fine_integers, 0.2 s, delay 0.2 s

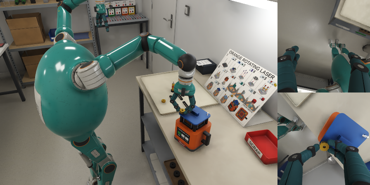R 344 -472 184, 0 0 -100, 65 -76 0, 19, tips 0 -19 145, 12 18 146, -12 17 147. L 300 300 391, 0 0 -100, 0 -100 0, 126, tips 0 75 145, 12 -74 147, -12 -74 147. Base. Camera -184 -1015 772, 41 73 -55, 86 -51 -3
34438,-47211,18444,29495,10816,-41,1901,0,-1877,14530,1152,1767,14641,-1151,1703,14650,30003,30028,39061,31407,-4,-20,12610,0,7514,14544,1152,-7407,14654,-1152,-7407,14654,0,0,0

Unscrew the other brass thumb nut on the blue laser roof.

34366,-47349,18514,21917,22500,-42,140,0,-846,14155,1151,1046,14470,-1151,878,14370,29988,30032,39068,31406,-3,-19,12610,0,7514,14544,1152,-7407,14654,-1151,-7407,14654,-1,-3,0
